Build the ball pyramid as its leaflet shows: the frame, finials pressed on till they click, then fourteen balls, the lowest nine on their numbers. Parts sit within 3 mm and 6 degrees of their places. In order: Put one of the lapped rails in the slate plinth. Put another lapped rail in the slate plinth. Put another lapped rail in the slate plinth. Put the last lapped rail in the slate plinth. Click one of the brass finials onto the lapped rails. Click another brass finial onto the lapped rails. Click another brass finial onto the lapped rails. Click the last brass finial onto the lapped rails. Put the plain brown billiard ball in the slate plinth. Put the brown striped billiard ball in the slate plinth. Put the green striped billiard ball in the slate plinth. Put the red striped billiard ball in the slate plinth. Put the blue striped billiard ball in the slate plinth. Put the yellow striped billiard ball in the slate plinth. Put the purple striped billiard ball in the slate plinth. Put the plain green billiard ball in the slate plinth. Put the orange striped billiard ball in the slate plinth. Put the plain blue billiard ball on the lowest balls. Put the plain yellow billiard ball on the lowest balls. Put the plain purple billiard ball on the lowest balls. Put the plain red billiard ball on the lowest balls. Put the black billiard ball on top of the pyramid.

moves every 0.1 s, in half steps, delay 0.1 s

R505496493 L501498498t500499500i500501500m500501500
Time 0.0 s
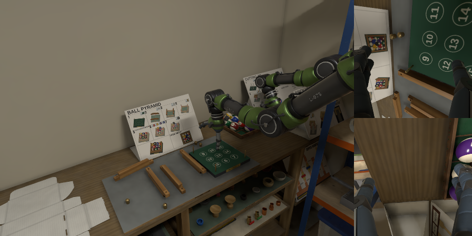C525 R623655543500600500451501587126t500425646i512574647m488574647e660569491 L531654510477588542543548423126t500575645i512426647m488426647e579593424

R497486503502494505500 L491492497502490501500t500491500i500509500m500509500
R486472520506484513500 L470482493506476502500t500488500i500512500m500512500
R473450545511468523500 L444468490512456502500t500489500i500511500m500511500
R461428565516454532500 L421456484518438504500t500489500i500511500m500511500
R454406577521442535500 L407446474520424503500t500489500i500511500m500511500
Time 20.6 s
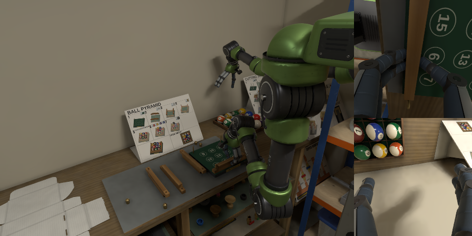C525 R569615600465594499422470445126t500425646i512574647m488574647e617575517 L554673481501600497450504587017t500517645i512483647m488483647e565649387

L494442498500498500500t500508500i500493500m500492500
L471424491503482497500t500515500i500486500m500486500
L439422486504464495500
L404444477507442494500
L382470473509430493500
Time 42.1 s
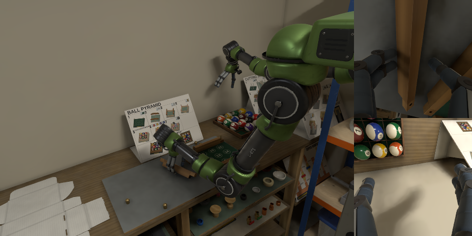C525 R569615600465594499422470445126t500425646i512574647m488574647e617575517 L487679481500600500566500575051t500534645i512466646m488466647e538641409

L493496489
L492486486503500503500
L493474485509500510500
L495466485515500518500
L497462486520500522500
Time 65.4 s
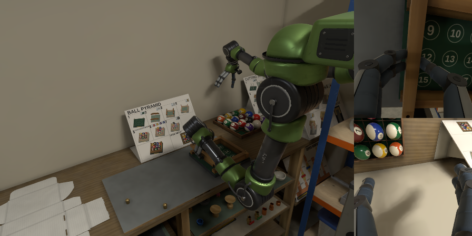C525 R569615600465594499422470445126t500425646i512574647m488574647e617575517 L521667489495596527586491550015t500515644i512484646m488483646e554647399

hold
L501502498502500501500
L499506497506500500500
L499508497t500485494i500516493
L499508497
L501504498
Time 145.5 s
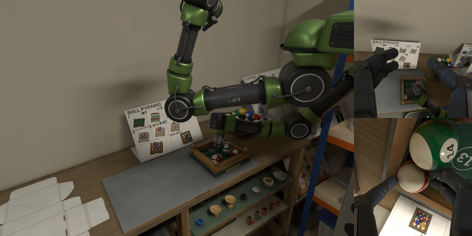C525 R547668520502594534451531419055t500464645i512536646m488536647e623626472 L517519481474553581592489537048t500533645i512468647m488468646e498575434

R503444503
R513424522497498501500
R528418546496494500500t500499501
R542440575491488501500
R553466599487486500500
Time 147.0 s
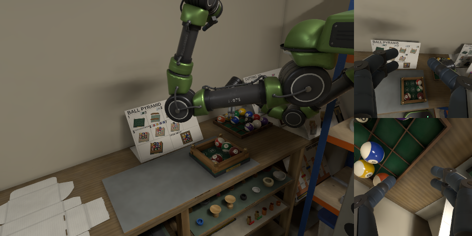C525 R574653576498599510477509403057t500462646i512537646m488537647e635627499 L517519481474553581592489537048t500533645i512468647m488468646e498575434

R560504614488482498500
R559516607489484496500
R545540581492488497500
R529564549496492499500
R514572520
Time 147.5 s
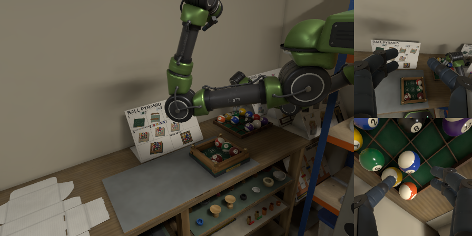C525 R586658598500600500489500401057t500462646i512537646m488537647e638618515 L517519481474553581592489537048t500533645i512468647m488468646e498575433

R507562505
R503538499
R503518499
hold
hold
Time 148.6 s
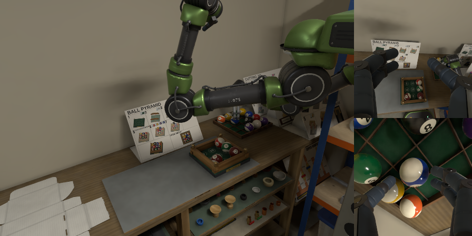C525 R587671600500600500490500400057t500462646i512537646m488537647e640619515 L517519481474553581592489537048t500533645i512468647m488468646e498575433

R503520499
R503508499
hold
hold
R503498499499498502500t500505500i500495500m500495500
hold
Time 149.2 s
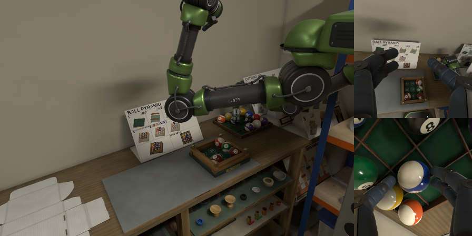C525 R587674600500600500490500400057t500462646i512537646m488537647e640619515 L517519481474553581592489537048t500533645i512468647m488468646e498575433

Rt500505500i500495500m500495500
Rt500502500i500495500m500495500
Rt500510498i500493499m500493499
Rt500521494i500486497m500485497
Rt500529490i500480495m500479495
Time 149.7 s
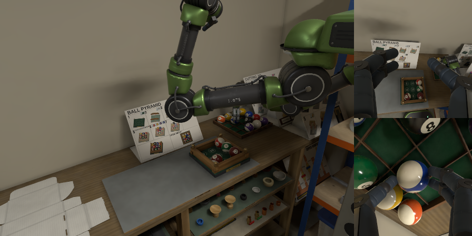C525 R586674600499600500491500400048t500467646i512532647m488532647e640619515 L517519481474553581592489537048t500533645i512468647m488468646e498575433

R503494499m500479494
R503470499i500477494m500477494
R503440499
R501404496
R498386489501498498500
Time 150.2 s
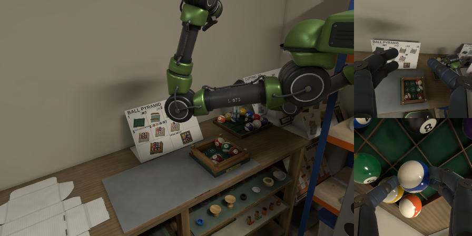C525 R586670600499600500491500400046t500469645i512532647m488532647e640619515 L517519481474553581592489537048t500533645i512468647m488468646e498575433

R480396461503496499500
R461422428505496498500
R443458400507496498500
R437480389509494499500
R433494386509494499500
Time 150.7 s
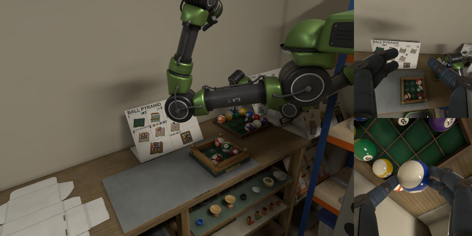C525 R579651587500600504494504400046t500469645i512532647m488532647e637621510 L517519481474553581592489537048t500533645i512468647m488468646e498575433

R433496386509494499500
R434498384509494499500
R434498384508494501500
R434498384510494502500
R432498383510494502500
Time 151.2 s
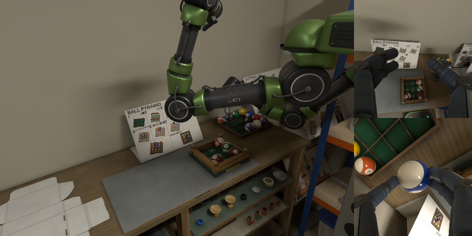C525 R564650562500599512498512401046t500469645i512532647m488532647e633627496 L517519481474553581592489537048t500533645i512468647m488468646e498575433

R432498383509492499500
R433498386509492499500
R433498386509494499500
R433498386510494502500
R434498384510494502500
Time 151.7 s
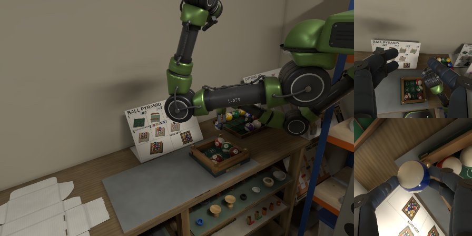C525 R548650536500598519504519402046t500469645i512532647m488532647e627627483 L517519481474553581592489537048t500533645i512468647m488468646e498575434

R437506387508494501500
R445532401506494500500
R456560422506496502500
R474576454504496501500
R491574479
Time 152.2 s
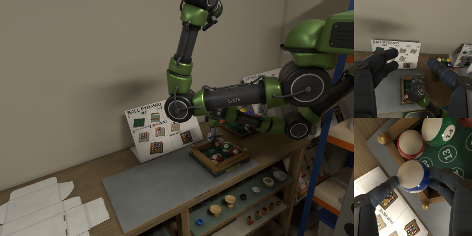C525 R535657515498597525507526404046t500469645i512532647m488532647e622625472 L517519480474553581592489537048t500533645i512468647m488468646e498575434

R501558496
R504540500
R503520499
hold
hold
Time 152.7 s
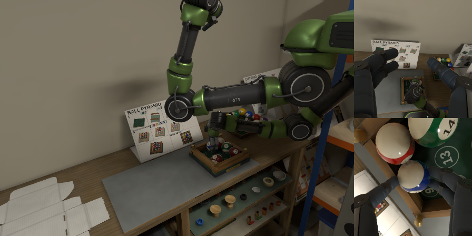C525 R534668514498597526508526404046t500469645i512532647m488532647e623626470 L517519481474553581592489537048t500533645i512468647m488468646e498575434

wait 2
R504498500t500519495i500482496m500482496
Rt500507499i500494499m500494499
Rt500499500i500501500m500501500
Rt500498500i500502500m500502500
Rt500497500i500503500m500503500
Rt500497500i500503500m500503500
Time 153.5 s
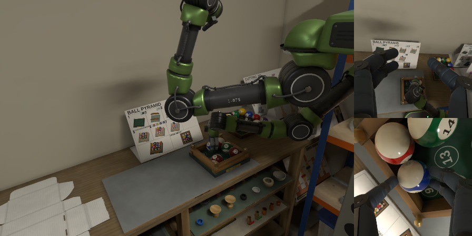C525 R534668514498597526508526404052t500466645i512535647m488535647e623626470 L517519481474553581592489537048t500533645i512468647m488468646e498575434

Ri500503500m500503500
R503494499t500498500i500502500m500502500
R503468499t500498500i500501500m500501500
R505440504500498500500
R514420526
R529418555
R543442586498498499500
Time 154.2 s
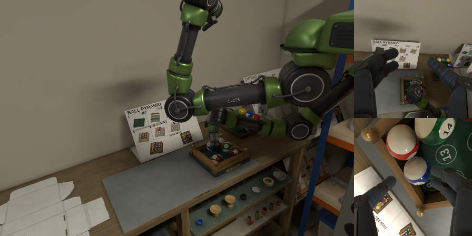C525 R535660515497597526509526404057t500463645i512537647m488537647e622626471 L517519481474553581592489537048t500533645i512468647m488468646e498575434

R553470609
R559490622498498499500t500499501
R559496624
R559498624499496502500
R559498624
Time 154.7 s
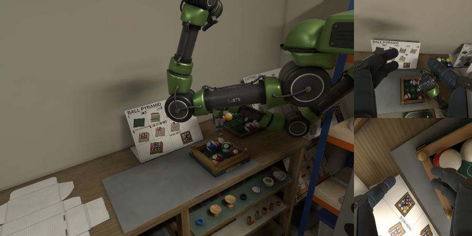C525 R545653538498597524510524403058t500462646i512537647m488537647e627628481 L517519481474553581592489537048t500533645i512468647m488468646e498575434

R560498625500496500500
R561498623498498499500
R559498624498498499500
R559498624
R559498624500498500500
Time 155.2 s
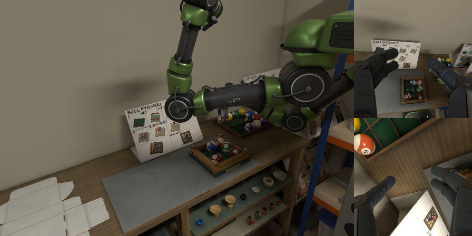C525 R557653566497597522513523403058t500462646i512537647m488537647e632627493 L517519481474553581592489537048t500533645i512468647m488468646e498575434

R560498625499496502500
R560498625499496502500
R560498625
R559502622500498500500
R557512617500498500500
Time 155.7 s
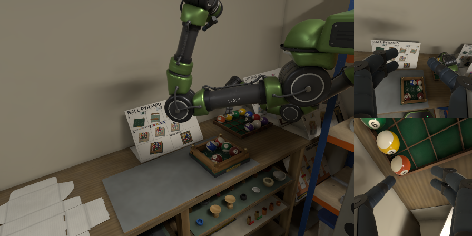C525 R570653594497598521515521403058t500462646i512537647m488537647e636622507 L517519481474553581592489537048t500533645i512468647m488468646e498575433

R545538591
R533562561500498500500
R517574530
R509566510
R503542499
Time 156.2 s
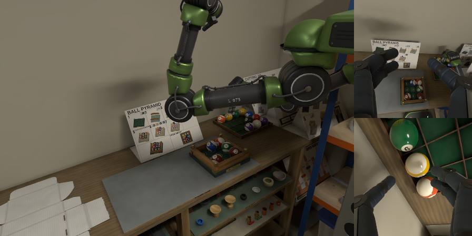C525 R578663613497598520516520403058t500462646i512537647m488537647e638615518 L517519481474553581592489537048t500533645i512468647m488468646e498575433

hold
R503504499
hold
hold
hold
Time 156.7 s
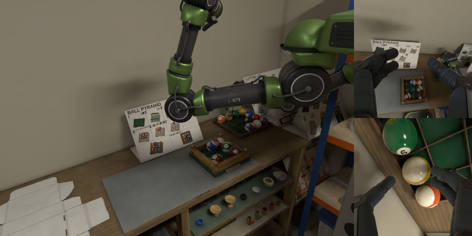C525 R578668614497598520516521404058t500462646i512537647m488537647e638616518 L517519481474553581592489537048t500533645i512468647m488468646e498575433

R503510499
R503522499
R503530497
R503528497
R503520497
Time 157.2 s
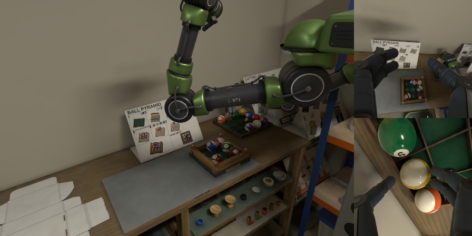C525 R578672614497598520516521404058t500462646i512537647m488537647e638615518 L517519481474553581592489537048t500533645i512468647m488468646e498575433

hold
R503500499
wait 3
Rt500504500i500496500m500496500
R503498499499498502500t500505500i500495500m500495500
Rt500505500i500495500m500495500
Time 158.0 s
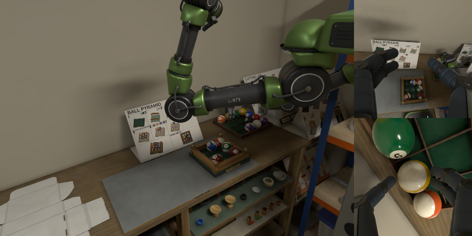C525 R578674614497598520516521404055t500463646i512536647m488536647e638615518 L517519481474553581592489537048t500533645i512468647m488468646e498575433

Rt500505500i500495500m500495500
Rt500501500i500499500m500499500
Rt500511497i500492498m500492498
Rt500521493i500484496m500484496
R504494500t500528490i500478494m500478494
R504470500
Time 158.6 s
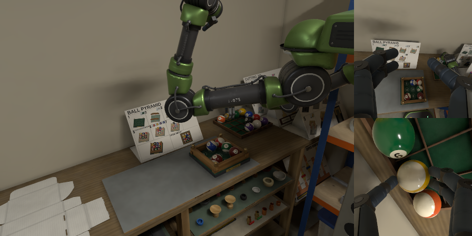C525 R578674614496598520517521404047t500468645i512532646m488532647e638615518 L517519481474553581592489537048t500533645i512468647m488468646e498575433

R503442499i500477494m500477494
R501406496
R498388489
R485396460500498500500
R468420431500496500500
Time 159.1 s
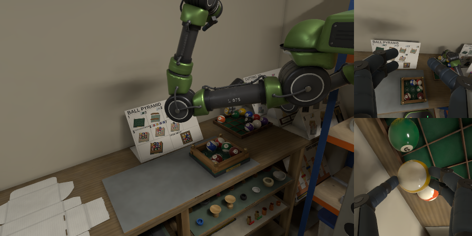C525 R578661613496598520517521404046t500469644i512532646m488532647e638616517 L517519481474553581592489537048t500533645i512468647m488468646e498575433

R453454404501492498500
R445478390503492499500
R441494382502492501500
R441498382502492501500
R442498385500492500500
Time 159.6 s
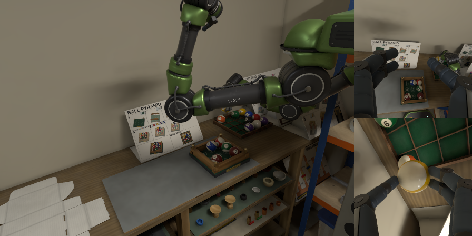C525 R568650593495598522522522405046t500469644i512532646m488532647e636622507 L517519481474553581592489537048t500533645i512468647m488468646e498575433

R442498385500492500500
R440498384500492500500
R441498382502492501500
R441496382502492501500
R443498383502492501500
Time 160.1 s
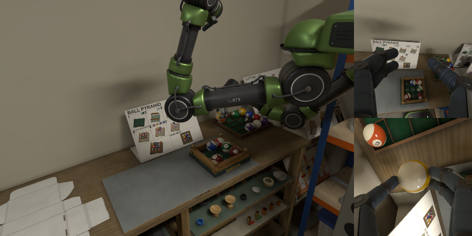C525 R554650568493597522527523407046t500469644i512532646m488532647e632627494 L517519481474553581592489537048t500533645i512468647m488468646e498575433

R442496385500492500500
R442498385499492502500
R442498385500492500500
R440498384502492501500
R440496384502492501500
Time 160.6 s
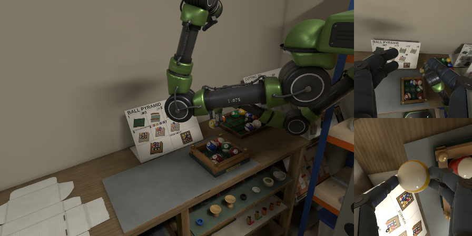C525 R541650542492597523533524409046t500469644i512532646m488532647e628628483 L517519481474553581592489537048t500533645i512468647m488468646e498575434

R442496385501492503500
R442498385499492502500
R445508388500492500500
R453534404500494500500
R464562425
